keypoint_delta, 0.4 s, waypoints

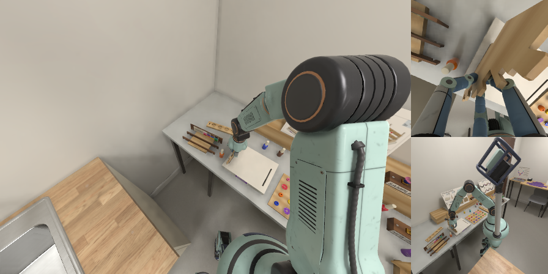R 164 657 387, 6 99 10, 78 1 -62, 0, tips 0 -11 146, 5 5 145, -4 5 146. Base. Head 9 53. Camera 1551, 0 80 60, 100 0 0

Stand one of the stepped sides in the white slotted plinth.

R500507499473501523529501478t500528480i468480469m531480468 B500500500
